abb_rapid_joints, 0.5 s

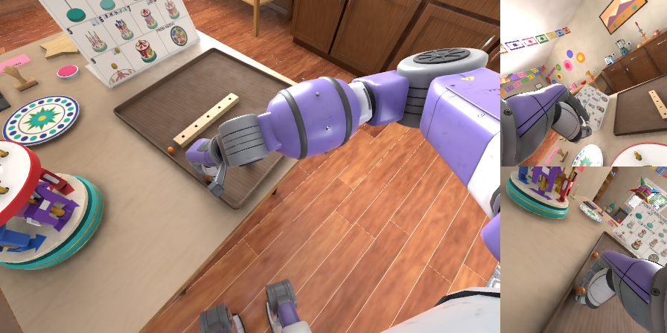R joints 102 37 -99 121 32 -59 60, 438 4 753, 0 0 -100, 77 64 0, 3, tips 15 34 124, 16 60 125, 6 43 72, -10 41 63. L joints 103 96 -63 109 121 -34 -29, 519 362 1039, 43 -24 -87, -76 42 -50, 10, tips 15 -34 125, 21 -60 126, 4 -59 125, -12 -60 122. Torso joints 341. Base. Head -18 59. Camera 174 -21 1204, 48 -16 -86, -31 -95 0
T_ROB_R: MoveAbsJ [101.5,36.6,-98.8,121.1,32.5,-58.7,59.7], vmax, fine, tool0;
T_ROB_R: g_MoveTo 2.6;
T_ROB_R: Set_thumb [15.1,34.0,124.4];
T_ROB_R: Set_index [15.6,59.8,125.3];
T_ROB_R: Set_middle [6.5,43.4,71.7];
T_ROB_R: Set_ring [-10.3,40.7,63.4];
T_ROB_L: MoveAbsJ [102.9,96.2,-62.6,109.0,121.5,-33.7,-29.2], vmax, fine, tool0;
T_ROB_L: g_MoveTo 10.2;
T_ROB_L: Set_thumb [14.7,-34.2,124.5];
T_ROB_L: Set_index [21.0,-59.5,125.7];
T_ROB_L: Set_middle [4.1,-59.3,125.0];
T_ROB_L: Set_ring [-12.4,-60.3,121.7];
Set_torso [340.7];
Set_base [0.0,0.0,0.0];
Set_head [-18.2,59.3];

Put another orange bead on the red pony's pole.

T_ROB_R: MoveAbsJ [102.0,36.7,-98.5,121.7,33.2,-59.2,59.6], vmax, fine, tool0;
T_ROB_R: g_MoveTo 0.0;
T_ROB_R: Set_thumb [15.9,43.3,121.8];
T_ROB_R: Set_index [16.8,50.6,122.7];
T_ROB_R: Set_middle [6.6,43.5,67.1];
T_ROB_R: Set_ring [-10.3,41.7,58.8];
T_ROB_L: g_MoveTo 10.5;
T_ROB_L: Set_thumb [14.6,-33.9,124.3];
T_ROB_L: Set_index [21.0,-59.7,125.7];
T_ROB_L: Set_middle [4.1,-59.6,125.0];
T_ROB_L: Set_ring [-12.5,-60.7,121.8];
Set_base [0.1,-0.1,0.0];
